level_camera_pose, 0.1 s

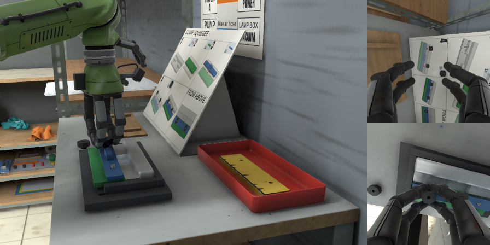R -162 225 757, 0 100 0, 53 0 -85, 1, tips 19 -8 148, 18 9 147, -18 9 148, -18 -9 148. L -150 132 1108, 61 71 34, 71 -68 15, 55, tips 18 35 146, 18 -35 147, -18 -35 146, -18 35 147. Base. Camera 1155, 0 25 97, 100 2 0
R460556439500600500553500415001t500500500i500500500m500500500r500500500 L463533527561571534571432515055t500500500i500500500m500500500r500500500 B500500500

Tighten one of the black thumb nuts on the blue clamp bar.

R460557439500600500515500401001t500514493i500480490m500479489r500520490
